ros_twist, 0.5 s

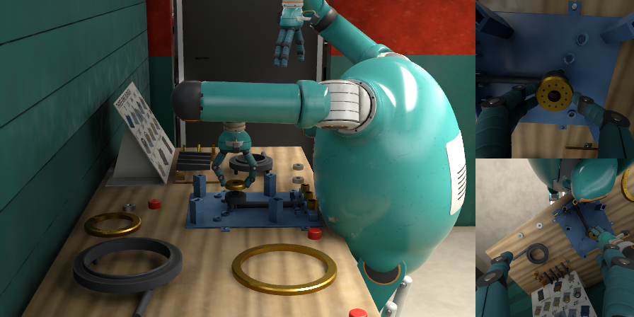R 287 -103 404, 0 0 -100, 0 100 0, 126, tips 0 -75 146, 12 74 147, -12 74 147. L 354 116 85, -1 -1 -100, 87 49 -1, 48, tips 0 33 145, 12 -33 146, -12 -32 146. Base. Camera -436 1548 628, 46 -84 -28, -88 -48 0

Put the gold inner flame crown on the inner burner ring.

right_twist: {linear: {x: 0.000, y: 0.000, z: 0.000}, angular: {x: 0.00, y: 0.00, z: 0.00}}
right_gripper: {position: 0.126}
right_thumb: {thumb_x: 0.000, thumb_y: 0.000, thumb_z: 0.000}
right_index: {index_x: 0.000, index_y: 0.000, index_z: 0.000}
right_middle: {middle_x: 0.000, middle_y: 0.000, middle_z: 0.000}
left_twist: {linear: {x: 0.000, y: 0.000, z: -0.016}, angular: {x: 0.02, y: 0.01, z: 0.00}}
left_gripper: {position: 0.034}
left_thumb: {thumb_x: 0.000, thumb_y: 0.000, thumb_z: 0.000}
left_index: {index_x: 0.000, index_y: 0.000, index_z: 0.000}
left_middle: {middle_x: 0.000, middle_y: 0.000, middle_z: 0.000}
cmd_vel: {linear: {x: 0.000, y: 0.000}, angular: {z: 0.000}}
